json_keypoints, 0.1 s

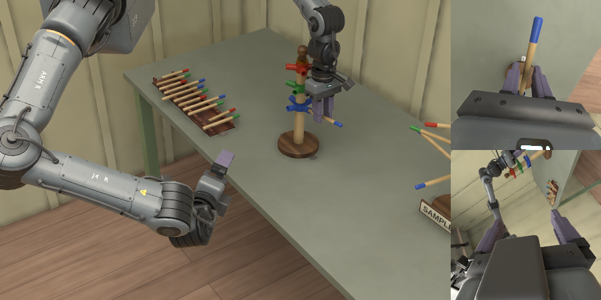R 308 -307 331, 11 98 -18, -33 -13 -93, 94. L 527 193 169, 5 -5 -100, -76 -64 0, 27. Base. Camera 493 -1317 1156, -13 79 -59, 99 14 -3
{"right": {"points": [295.4, -424.2, 353.0, 327.4, -299.2, 384.6, 289.4, -314.5, 278.3]}, "left": {"points": [521.7, 199.9, 288.9, 509.6, 178.3, 169.2, 545.3, 208.4, 169.3]}, "base": [0.0, 0.0, 0.000]}

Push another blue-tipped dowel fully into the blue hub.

{"right": {"points": [295.7, -424.5, 353.2, 327.7, -299.5, 384.7, 289.6, -314.9, 278.4]}, "left": {"points": [522.0, 199.7, 298.0, 509.6, 178.3, 178.2, 545.3, 208.4, 178.3]}, "base": [0.1, 0.0, 0.000]}
